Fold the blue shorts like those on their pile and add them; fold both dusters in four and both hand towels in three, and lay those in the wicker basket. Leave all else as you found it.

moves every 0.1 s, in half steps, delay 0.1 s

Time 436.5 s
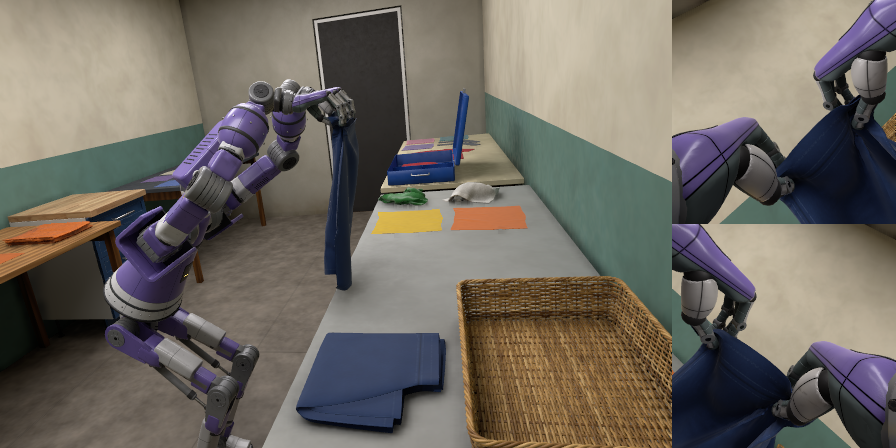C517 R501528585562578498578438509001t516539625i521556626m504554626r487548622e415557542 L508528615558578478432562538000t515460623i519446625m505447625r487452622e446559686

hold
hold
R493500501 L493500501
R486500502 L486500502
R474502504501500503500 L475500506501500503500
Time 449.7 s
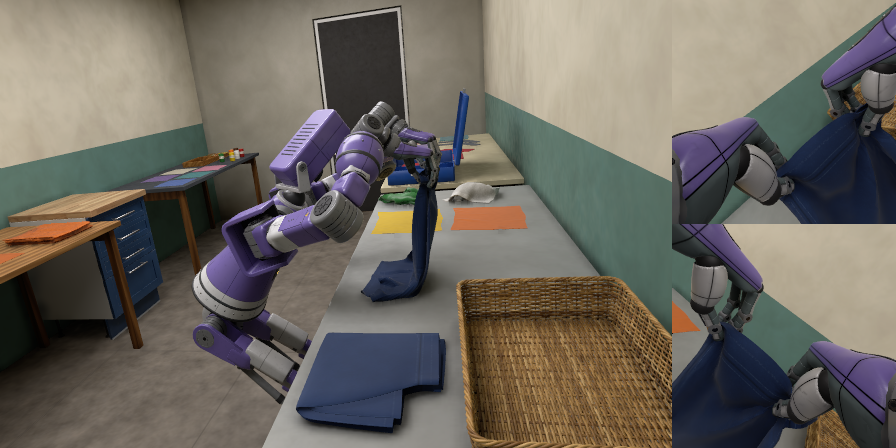C517 R557575572527596505596473505000t515539625i521555627m504552626r488547622e494574510 L565571603522596485414526543000t515460623i519446625m505447625r487452622e532577681

R531530494501500503500 L533530495499500502500
R533530495 L533532495
R533532495501500503500 L533534495501500503500
R532532493 L534534493501498503500
R532532493501500503500 L532532493
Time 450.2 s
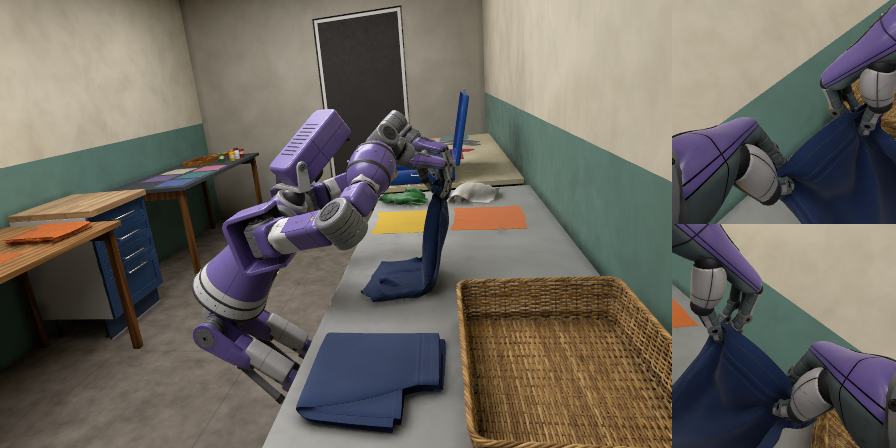C517 R566583571524597506597476505000t515539625i521555627m504552626r488547622e496579510 L574579601520597485413525543000t515460623i519446625m505447625r487452622e534582680

R531532494 L531532494499500502500
R531532494501500503500 L531534494501500503500
R529532494 L531534494501500503500
R529534494501500503500 L529536494501500503500
R529532494 L529534494
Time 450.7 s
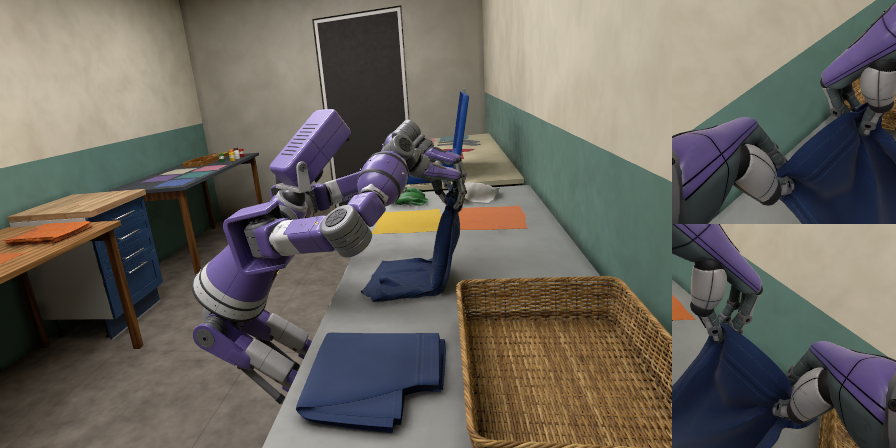C517 R574592570522597506597478505000t515539625i521555627m504552626r488547622e499584511 L582589600518597486412522543000t515460623i519446625m505447625r487452622e535587679

R529532494501500503500 L529534494499500502500
R528534495 L529534494499500502500e502508495
R528534495499500502500 L531536494501500503500e502510495
R529532494501500503500 L528534495501498503500
R529534494501500503500 L529536494
